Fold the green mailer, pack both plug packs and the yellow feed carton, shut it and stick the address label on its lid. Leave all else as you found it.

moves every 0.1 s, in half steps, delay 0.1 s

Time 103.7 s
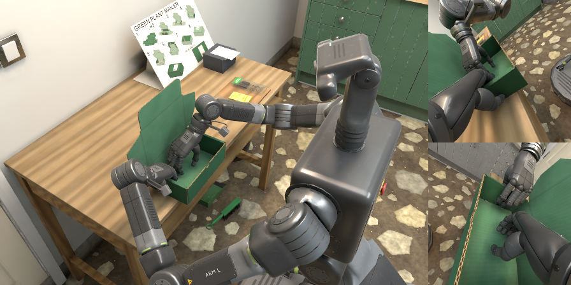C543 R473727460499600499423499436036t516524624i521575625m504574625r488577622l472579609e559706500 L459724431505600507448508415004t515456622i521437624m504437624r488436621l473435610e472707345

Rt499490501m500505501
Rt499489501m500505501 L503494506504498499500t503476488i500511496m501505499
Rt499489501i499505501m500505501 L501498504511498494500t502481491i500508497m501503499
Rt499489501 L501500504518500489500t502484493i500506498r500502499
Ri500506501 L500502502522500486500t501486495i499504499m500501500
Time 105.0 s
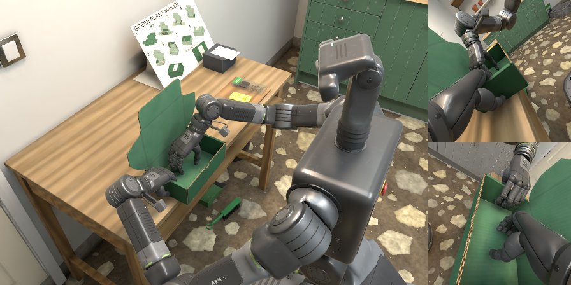C543 R474727460500600500423500436048t514514625i520576626m504578625r488577622l472579609e559706500 L459726431514596526449529419006t515459624i521438624m504438624r488437621l471431609e476712342

hold
Rt501500500i501505501m500499501 Ll501501500
Rt501501500 Lt501487496
Ri502505500 Ll501501500
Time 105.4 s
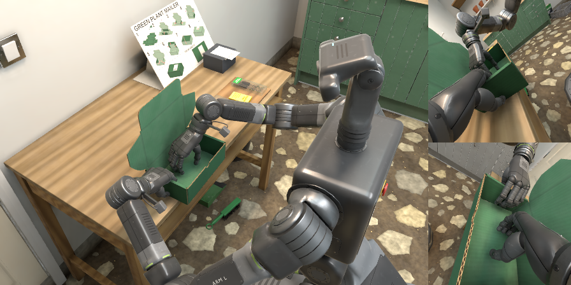C543 R474727460500600500423500436048t514514625i520576626m504578626r488577622l472579609e559706500 L459726431514596526450530419006t516459623i521437624m504438624r488437621l472429609e476712341

Rt501503499m500498500
hold
Rt501504500
Rt501505500m500497501
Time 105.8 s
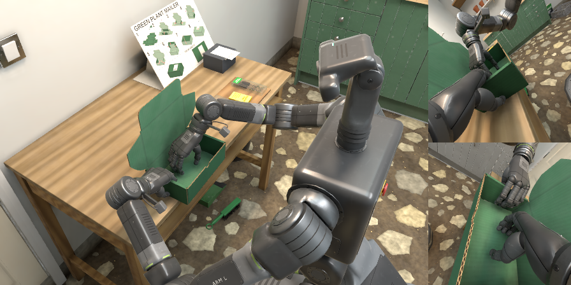C543 R474727460499600500423500436049t515513624i521577625m504578625r488577622l472579609e559706500 L459726431514595526450530419007t515459624i521437624m504438624r488437621l472427609e477713341

R496502503500500500500t501506500
Rt501507500m500496501
Rt501506500 L503534504
Ri499497500m500498500
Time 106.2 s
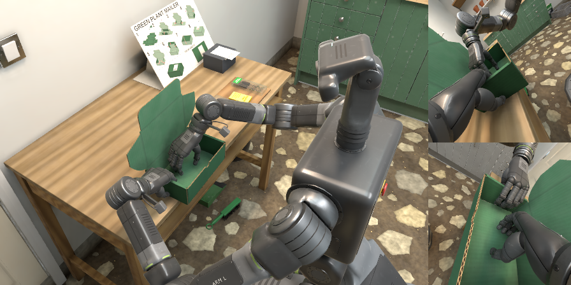C543 R473727460499600500423499436046t515517624i522580626m504576626r488577622l472579609e559706500 L459726431514595526450530419007t516459624i521437624m504438624r488437621l472427609e477713341

Ri499496500
R498500502i499496500
Rt500501500m500499499
Rm500500499
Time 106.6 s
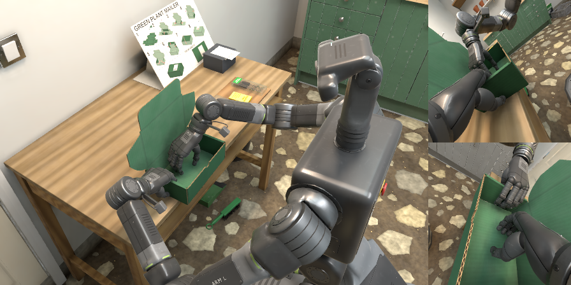C543 R473727460499600501423500436041t515520624i521577626m504575626r488577622l472579609e559706500 L459726431514595526450530419007t516459624i521437624m504438624r488437621l472427609e477713341

Rm500501500
Rt501500500m500502500
R498500502t500499500
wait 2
Rt500499500
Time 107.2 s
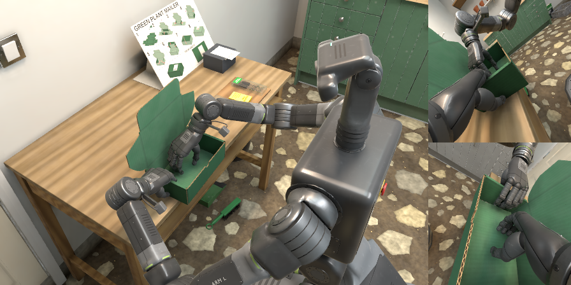C543 R473726460499600501423500436042t515519624i521576626m504576625r488577622l472579609e558705500 L459726431514595527450530419006t516459624i521437624m504437624r488437621l472427609e477713341

hold
Rt500496500i500502500m500502500r500501500l500502500 L505528505495498497500t502482492i499506498m500501499r500501500l501502501
L505524505490498500500t502480491m500502499
Rt501495501l500501500 L505518505486500502500i500506498r500502500l501502500
L505512505484500503500l501501500
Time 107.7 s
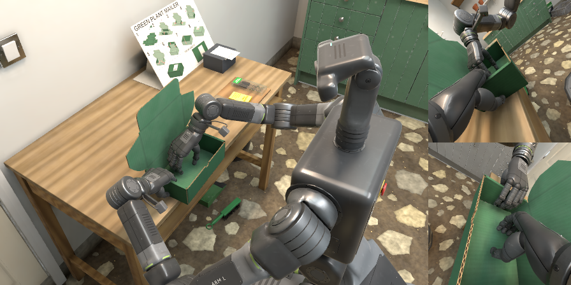C543 R473726460499600501423500436045t515517624i521578626m504578625r488578622l472580609e558705500 L459726431512596525450528418005t516458623i520438624m504437624r488437621l472427609e476712341

L505506505484498503500l500501500
R500500502t500501500 L505502505485498505500i499507498r500503499
R504502501500500498500 L505496503485500507500t501483493i499508498
R509508503501500496500 L504492501485500507500
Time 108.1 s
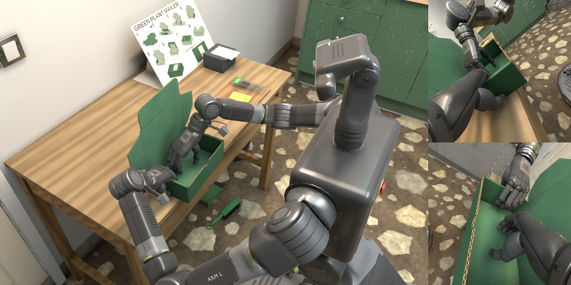C543 R473727460499600500423500436049t516514625i521578626m504578625r488578622l472581609e559706500 L459726432509598515449518416004t516456622i521436624m504436624r487437622l472428609e474710343

R509502505501500496500 L504490501487500506500
R509490503i500499500
R513486504500508498500 L506494499
R523486506500520498500 L509498494
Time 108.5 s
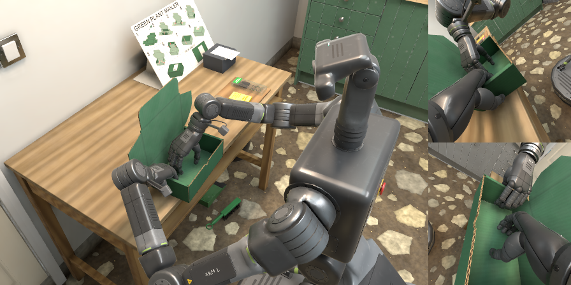C543 R474726461502600501423502436049t516515625i521580626m504578625r488578622l472581609e559705500 L459725432505600507448509415004t516456623i520436624m504436624r487437621l472428609e472708345

R532492509500530500500 L513500492500502500500
R536494510500534500500 L515500491
R536496510500534500500 L515500491500504500500
R536496510502534500500 L513498492i500510497m500504499l500501500
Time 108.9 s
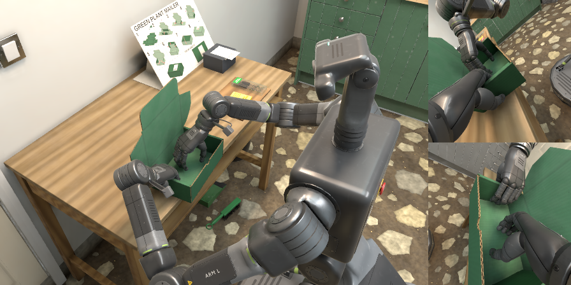C543 R479725462502600500413502451048t516515625i521578626m504578625r488578622l472581609e564706502 L461725430505600507448509415004t516455623i520436624m504436624r487438621l472428609e473708344

R528498507500526500500 L509498494
R515498504500514500500
R504498501
hold
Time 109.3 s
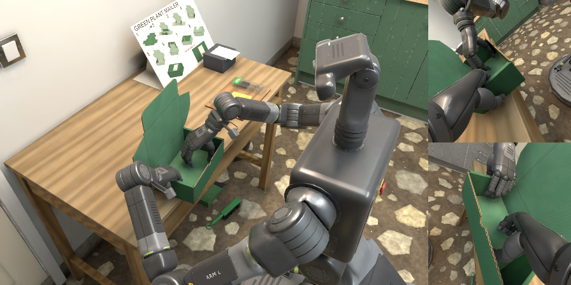C543 R484724464502600500406502467048t516515625i521578626m504578625r488578622l472581609e569708504 L463725429505600507447509416004t517455623i520436624m504437624r487439621l472429609e473708343

hold
L504498499500502500500t500484493i500511497l500501500
hold
R504498499
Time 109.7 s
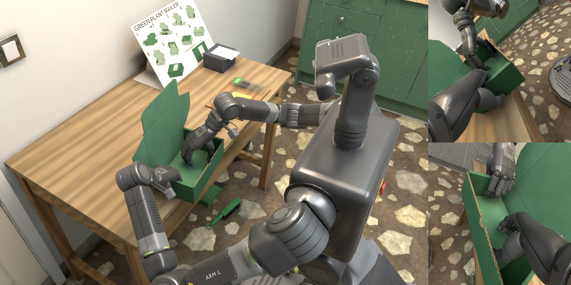C543 R484724464502600500406502467048t516515625i521578626m504578625r488578622l472581609e569708504 L463725429505600507446509416004t517455623i520436624m504437624r487439621l472429609e473708343

R506500497
R506500499 Ll501502500
hold
hold
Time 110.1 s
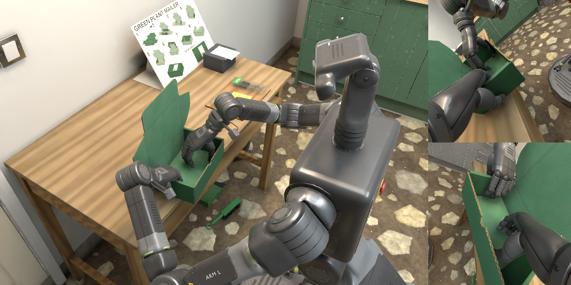C543 R484724464502600500406502467048t516515625i521578626m504578625r488578622l472581609e569708504 L463725429505600507446509416004t517456623i520436625m504437624r487439621l472430609e473708343

hold
B501499500
Lt499483493r500500501l500501500 B508492500
R502498500 B519480500
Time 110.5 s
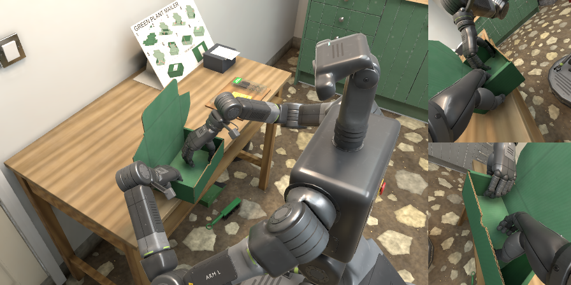C543 R484724464502600500406502467048t516515625i521578626m504578625r488578622l472581609e569708504 L463725430505600507446509416004t517456623i520436625m504437624r487439621l473432609e473708343

B529469500
Lt499482492i500512497m500505499r501503499l500501500 B534463500
B536462499
B532467500
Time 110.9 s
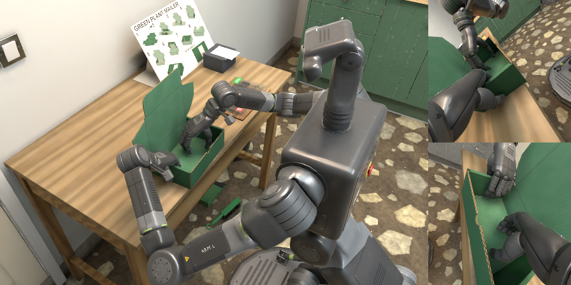C543 R481724483502600500406502467048t516515625i521578626m504578625r488578622l472581609e567708520 L460725449505600507446509416004t516456623i521436625m504437624r488438622l473433609e470708359

B523476500
B512487500
hold
hold
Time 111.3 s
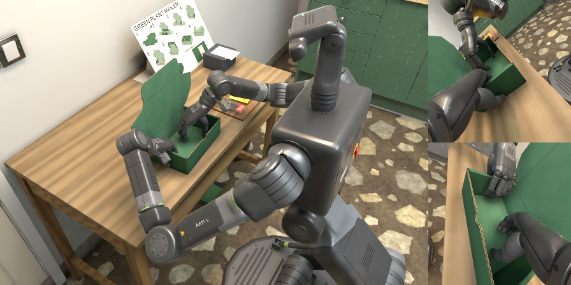C543 R479724496502600500406502467048t516515625i521578626m504578625r488578622l472581609e563708535 L457725461505600507446508416004t516456624i521437625m504437625r488438622l473433609e467708373

hold
hold
hold
hold
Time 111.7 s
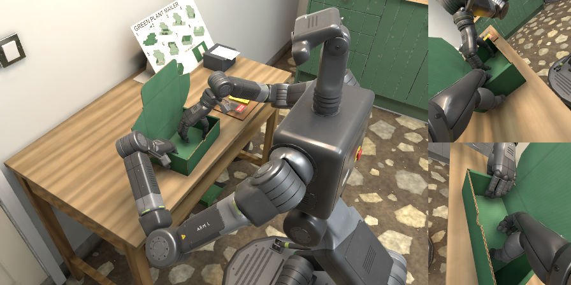C543 R479724494502600500406502467048t516515625i521578626m504578625r488578622l472581609e564708534 L457725460505600507446509416004t516456624i521437625m504437625r488438622l473433609e467708373

hold
hold
hold
hold
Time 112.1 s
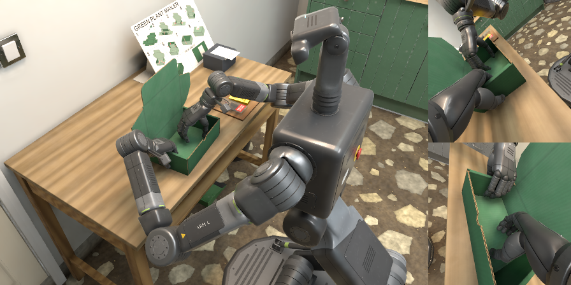C543 R479724494502600500406502467048t516515625i521578626m504578625r488578622l472581609e564708534 L457725460505600507446509416004t516456624i521437625m504437625r488438622l473433609e467708374

hold
L504498499500506500500
L504498499500512500500
L506496497500516500500t500482491i500511496r500501500l500501500
L506496497500516500500
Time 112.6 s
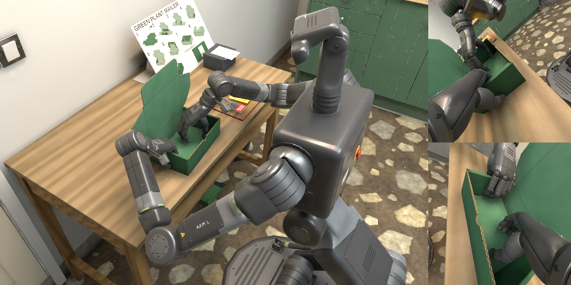C543 R479724494502600500406502467048t516515625i521578626m504578625r488578622l472581609e564708534 L457725460505600507442509419004t516456624i521436625m504438625r488439622l473433609e467708374

hold
Lt499482492r500503499l500501500
L502498500500502500500
hold
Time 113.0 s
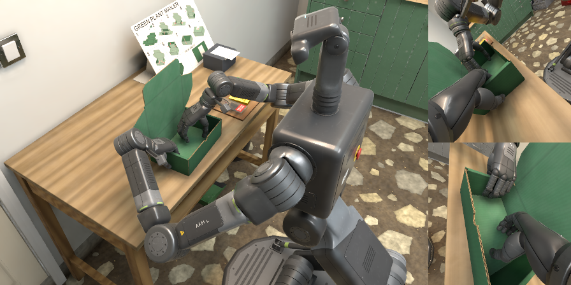C543 R479724495502600500406502467048t516515625i521578626m504578625r488578622l472581609e564708534 L458725460506600507437509423004t517456623i521436625m504438624r488440621l473434609e466708375

hold
R497506505500496500500 L504496501500494500500t499491496i500506498m500502499r500501500
R494514511500492502500 L506494501502486500500t500500499i500501500m500501500r500499500
R492518514500488502500 L507492503502482500500t500501500i500499500m500499500l500499500
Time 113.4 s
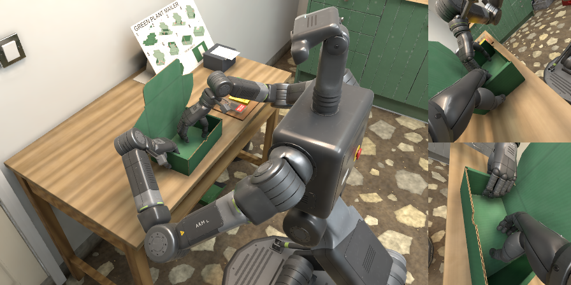C543 R478725495502600500406502465048t516515625i521578626m504578625r488578622l472581609e564708534 L458725460506600507439509421005t517457623i521436625m504438624r488440622l473435609e466708375

R492518514500488502500 L507492503502480500500t500501500i500498500m500498500r500498500l500498500
R495512509 L509490505502482500500t500501500i500497500m500497500r500498500l500497500
L509488503502482500500t500501499i500496500m500497500r500497500l500496500
Rt499501499i500502500 L507472503502488498500t499513500i500491501m500492501r500492500l500492500
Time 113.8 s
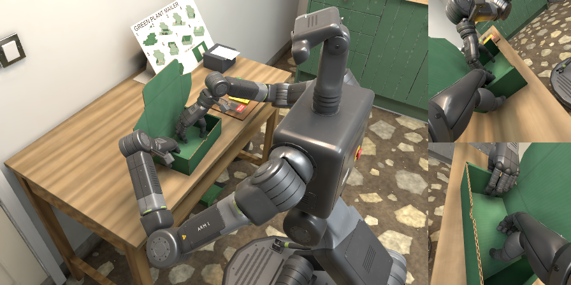C543 R476727497500600500409500460047t515515625i521577625m504578625r488578622l472581609e564708535 L459724461505599509449510414011t516460624i521433625m504435625r488437622l473432609e468709373

L503448504506494497500t499524500i500486501m500487501r500487500l500488500
Ri500502500 L501420504508496497500t499526500i500483500m500484500r500486500l500485500
Rt500501500 L500402500511494494500i500487500m500487500r500488500
Ri500503500 L486394480524494488500t500508500i500494500m500493500r500492500
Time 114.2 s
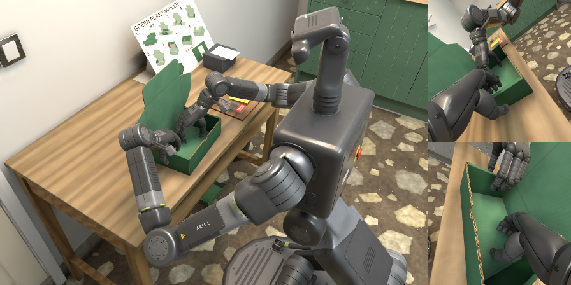C543 R476727497500600500409500459047t515515624i521577625m504578625r488578622l472581609e564708535 L460713462507599513454515412051t515485624i521416626m504420625r488423622l472417610e466707373

L472398456537496479500i500500499m500499500l500500499
R508508497501504496500i500503501m500500501 L459404436549500475500i500503500m500502500l500501500
R511508494502506498500 L454408435554500470500i500504500
R515508491502508498500m500499501 L452420456546496464500t500499500
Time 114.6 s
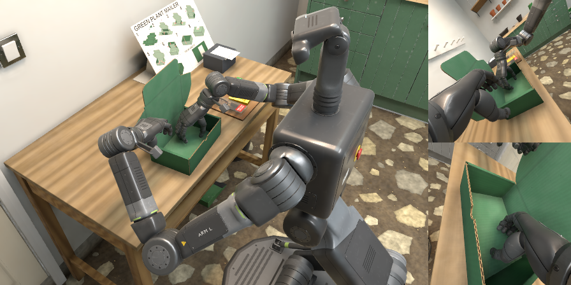C543 R477727497500600500408500461047t515516624i521578625m504579625r488578622l472581609e564708535 L454692454519590538460543419058t515489624i521415625m504417625r488417622l472415609e466705368

R517508491500508498500 L454432480535492453500
R517508491499508496500t500499500 L454442504525490447500
R517508491499508496500i500499500 L456446516520488442500
R513512494501506496500m500498500 L457450522518488440500
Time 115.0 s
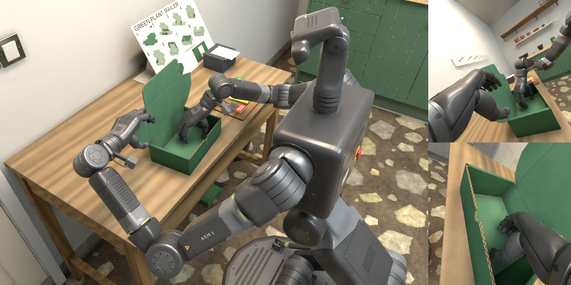C543 R478727496500600500406500466049t515516624i521581626m504579626r488578622l472581609e566709535 L445679451541569560483570431056t515489624i521417625m504418625r488417622l472415609e467707368

R511516496i501497500 L459450523516488440500
R510520496 L459450523516488440500
R510524498t500501500i501499500 L461454521515488445500
Rt501506500i501497500 L476470514510492464500
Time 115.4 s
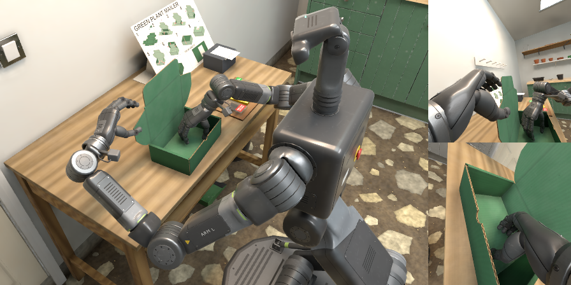C543 R479727495499600500405499468049t515515624i520581626m503579625r488578622l472581609e567710534 L438668456559540570519577440056t515489624i521417625m504418625r488417622l472415609e467709374

Rt501510499i500495499m501497499 L491486506505496485500
Rt501513498i500493499m501495499
Rt501513498i500492499
Rt501511499
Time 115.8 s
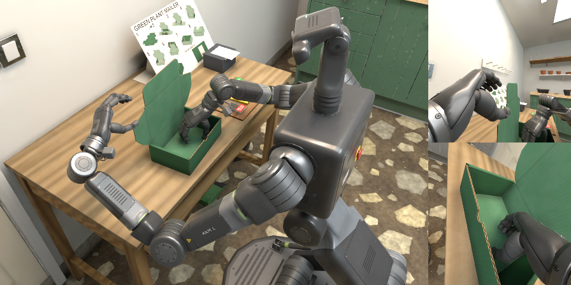C543 R479727495499600500405500468042t515521623i520582625m504575625r488578622l472581609e567710534 L435665457561530573529577443056t515489624i521417625m504418625r488417622l472415609e468710377

Rt500501500i501492500m500501500
R508522499t500496501i501493500 L502498502
Rt500494502i501494501m500502501 L506498501
Rt500493502i501495501
Rt500493501i501496500m500502500
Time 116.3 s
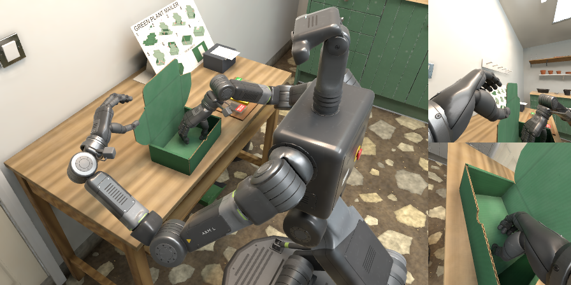C543 R479727495499600500405499468037t515526623i520580625m504576625r488578622l472581609e567710534 L436665457561531573529577443056t515489624i521417625m504418625r488417622l472415609e468710377

Rt500492501
Ri501497500
hold
Rt500492502m500501501 L509502519497496496500
L522514555494484487500
L535520583493480483500
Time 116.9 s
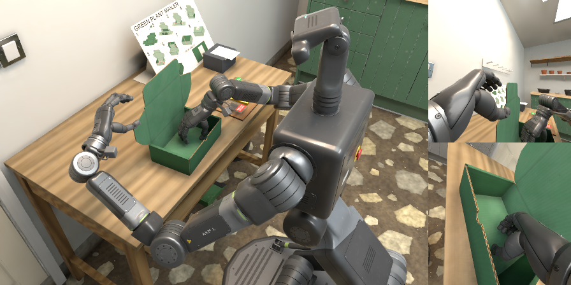C543 R479727495499600500405499468038t515525623i520580625m504577625r488578622l472581609e566710534 L436666459560530574532576443056t515489624i521417625m504418625r488417622l472415609e469711377

Rt500491501 L541516586496486489500
L539506574500494498500
L533504563501498504500
L524502547504500513500
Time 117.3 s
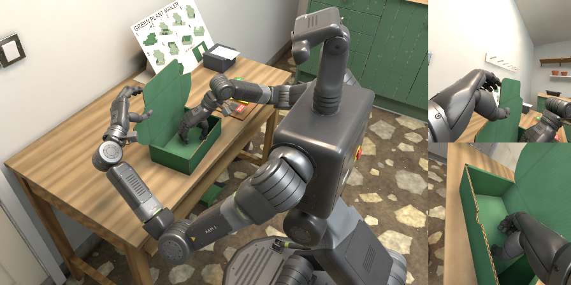C543 R479727495499600500405499468040t515523623i520580625m504577625r488578622l472581609e566710534 L443669475556529578541572444056t515489624i521417625m504418625r488417622l472415609e473716381

L515500526510500525500
L506500509514500534500
Ri501497500 L502500502515500538500
L504500497515500540500
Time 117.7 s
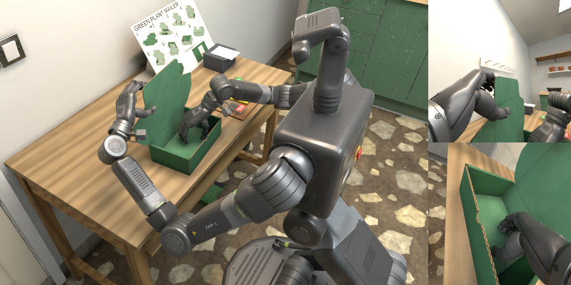C543 R479727495499600500405499468043t515521623i520580625m504578625r488578622l472581609e566710534 L445669480550533580527582449056t515489624i521417625m504418625r488417622l472415609e474717387

L506498497515500540500
L508498497515500538500
L508498497515500538500
L510498496515500538500
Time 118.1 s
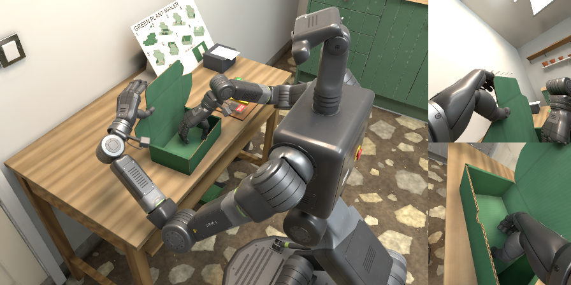C543 R479727495499600500405499468045t515519624i520581625m505578625r488578622l472581609e566710534 L446669479541537584504591458056t516489624i521417625m504418625r488417622l472415609e474717390

Rt500499500 L510500496517500540500t498500500
L511502494517500540500t496500500
L513506494515500540500t494500500i501501500
Ri501496500m500499500 L513508494515500540500t492500500
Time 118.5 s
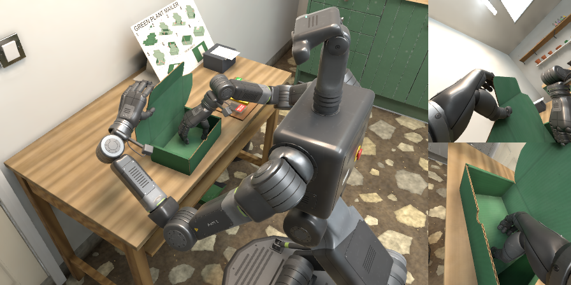C543 R479727495499600500405499468045t515519623i520581625m504578625r488578622l472581609e566710534 L448670478531537588480593468056t520488624i520417625m504418625r488417622l472415609e475717392

Rt501500501 L513512494515500540500t491501500
Rt501501501i501495500 L511514496515500540500t490502500i502502500
L514518498515500542500t489503500i502503500
Rt501499500 L516524497513500538500t489505499e508508490
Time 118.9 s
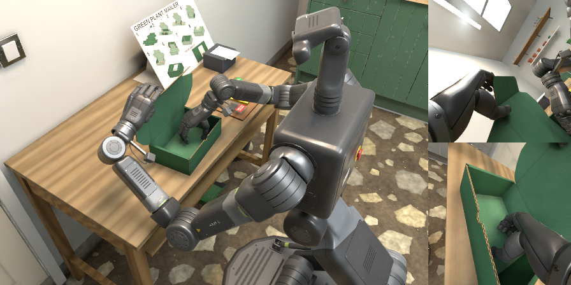C543 R479727495499600500405500468044t515520624i521581625m504578625r488578622l472581609e566710534 L450671477521534592457587477053t519485625i520416625m504418625r488417622l472415609e477718392

Ri500496500 L522532496507496531500t489506499i502503500e517518481
Rt501498500 L524542496502488522500t490508499
L522552498496478513500t492510500i502503501
Rt501498501 L519554503492470503500t495509500i502504501
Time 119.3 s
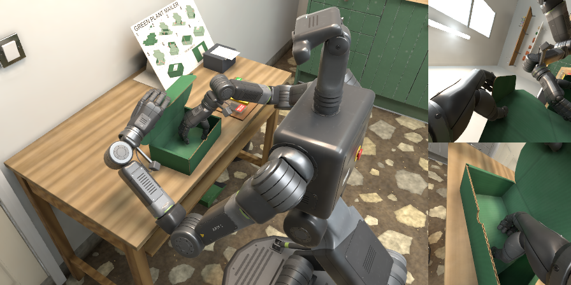C543 R479727495499600500405499468045t514519623i520580625m504577625r488578622l472581609e566710534 L454677475510533594443579478054t511486624i521416625m504418625r488417622l472415609e480722390

Ri501497500 L515554505489466498500t498507500
L511544506491470495500t503503500i501502500r500501500l500501500
L507526505493482497500t506492500i500503500m500502500r500505500l500504500
Lt506490500i499503500
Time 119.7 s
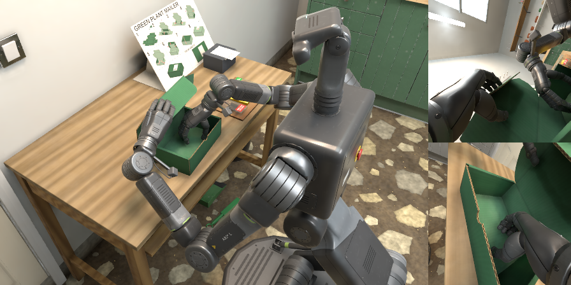C543 R479727495500600501405500468044t514519624i520580625m504578625r488578622l472581609e566710534 L455685475491537593449578464062t510493624i522416626m503416625r488417622l472416609e490729383

Lt504492500r500501500
Lt502502500i500501500m501501500r500499500l500496500
L500508502r500498500
L516508489495498493500m501502500
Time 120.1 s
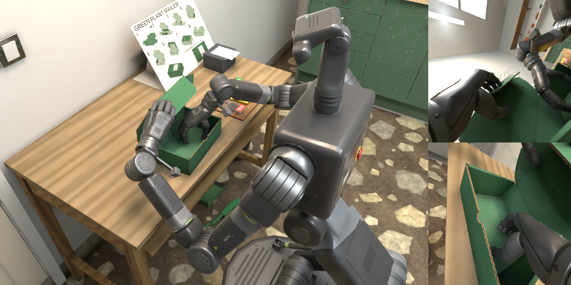C543 R479727495500600501405500468044t514520624i520580625m504578625r488578622l472581609e566710534 L456685475490537592449578463055t515486624i521416626m504416625r487417622l472416610e491730382

L535506470493498485500i500502499
L547504457491498481500r500500499
R508522499m499500500 L546500449491498481500i500503499m500504499
R508510499 L522496437488502478500i500503500r500501500
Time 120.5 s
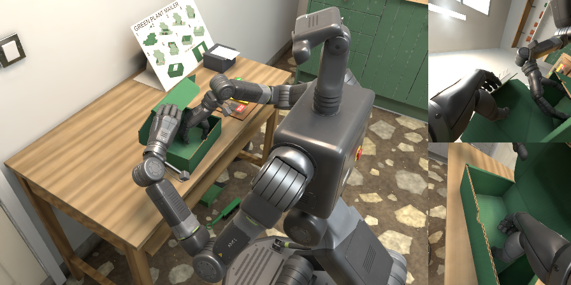C543 R479727495500600500405500468044t514520624i520580625m504578625r488578622l472581609e566710534 L463686469492541591457581459057t515489624i521417625m504417626r487416621l472415609e495732376

R508496501t501497501 L491490422483506474500
R509470503500496498500 L464484409481508473500i500500501m500503500
R507448507498492502500t500498500i500498500 L453480403479508473500
R505452505 L450482409476510476500i500499500m500500501
